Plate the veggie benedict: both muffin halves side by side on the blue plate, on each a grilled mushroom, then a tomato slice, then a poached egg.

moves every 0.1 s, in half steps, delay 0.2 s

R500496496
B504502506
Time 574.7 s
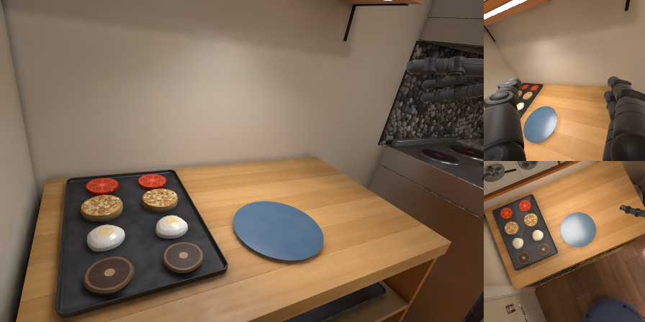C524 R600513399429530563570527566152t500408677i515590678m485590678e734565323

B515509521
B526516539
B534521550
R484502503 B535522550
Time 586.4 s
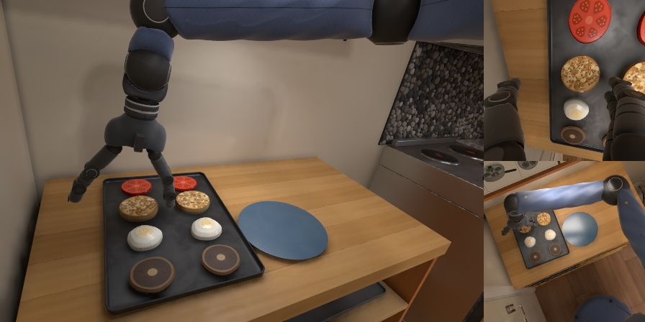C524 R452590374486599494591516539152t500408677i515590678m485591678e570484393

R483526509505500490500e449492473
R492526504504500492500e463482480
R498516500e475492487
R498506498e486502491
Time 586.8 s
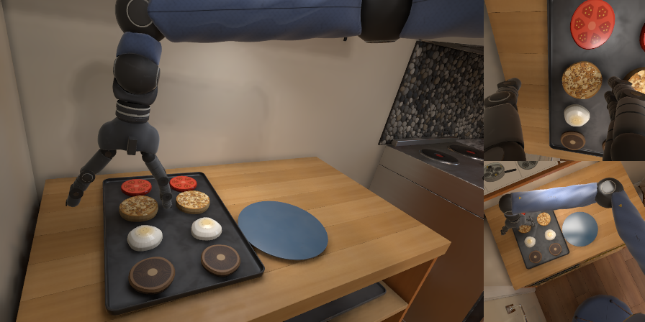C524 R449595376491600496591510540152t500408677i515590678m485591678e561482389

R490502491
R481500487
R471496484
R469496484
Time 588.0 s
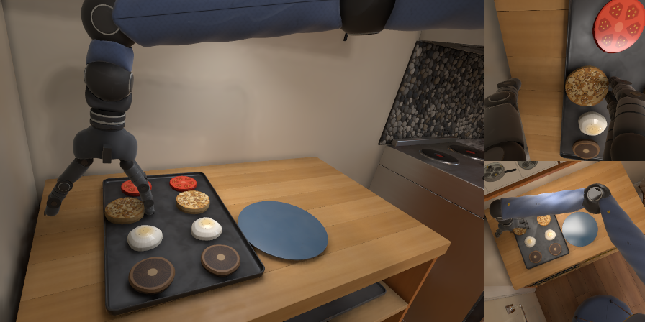C524 R441597372492600496591508541152t500408677i515590678m485591678e552482383

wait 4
R502496498
hold
hold
hold
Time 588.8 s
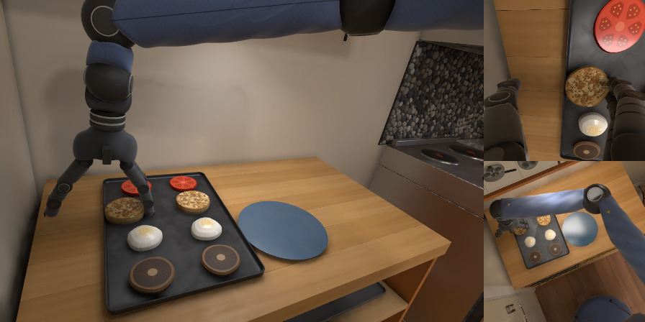C524 R441598372492600496591509541152t500408677i515590678m485591678e552482383

R500498496
R500500496
hold
hold
hold
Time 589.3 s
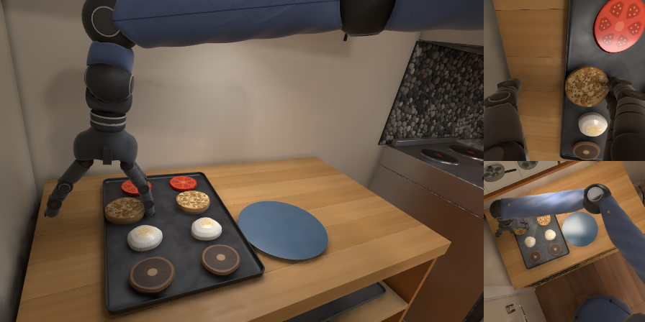C524 R441598372492600496591509541152t500408677i515590678m485591678e552482383

R504492496498500508500t500508500i500491500m500491500
R510488497493500516500t500512500i500487500m500488500
R516488501493500518500t500511500i500488500m500488500
R518490505493500516500t500509499i500488500m500488500
R516494503493500514500t500507499i500488500m500487500
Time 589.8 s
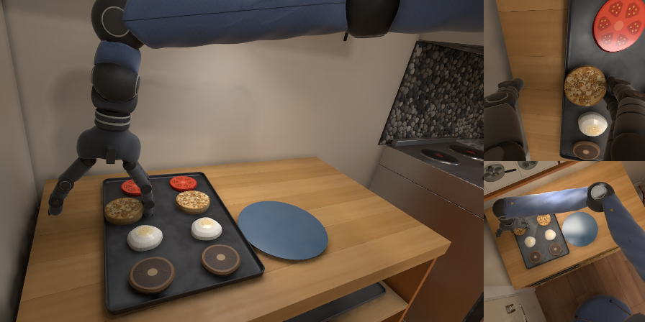C524 R442596372486599494590515540142t500417677i515581678m485583678e560483388

R516496503493500514500t500506500i500488500m500487500
R516496503493500514500t500506500i500488500m500486500
R518496505493500514500t500507500i500487500m500486501
R518498505493500514500t500507500i500487500m500486501
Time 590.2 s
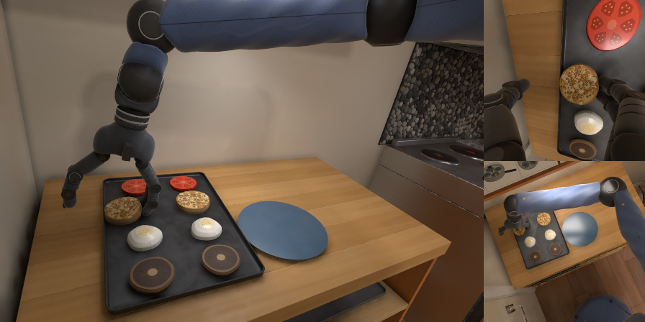C524 R445595373478597490589524540122t500426676i515569678m485571677e568485392

R518498503493500514500t500508500i500487500m500486501
R516502503493500514500t500508500i500487499m500487500
R514508503495500514500t500509500i500488494m500488495
R508514500495498514500t500509500i500488488m500488489
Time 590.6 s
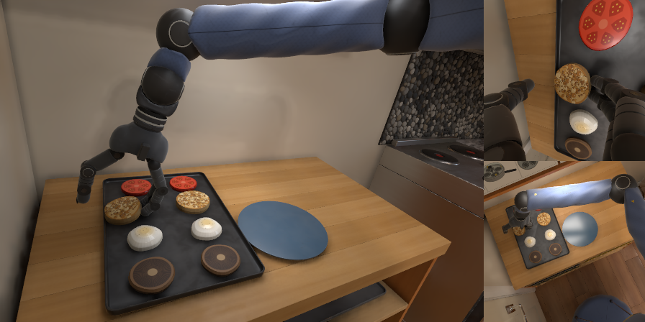C524 R448595375470594486586533538099t500434677i515554678m485555678e580488397

R506520498493500514500t500510500i500487484m500487483
R504516498495500510500t500510500i500495492m500490487
R504506500495500510500t500512493i500496494m500496493
R498492496493500520500t500512488i500498497m500498498
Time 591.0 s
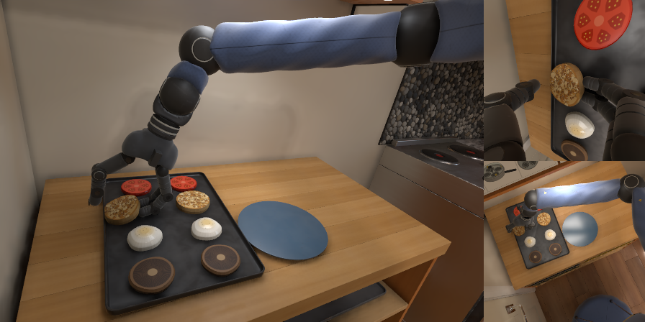C524 R450598376462591483583542537071t500445677i515538666m485538667e588493399

R496486494488500529500t500512484
R494480494486500533500t500509491i500500499m500498499
R494482494486500531500t500500503i500499500m500497500
R488484493489500523500t500498502m500500501
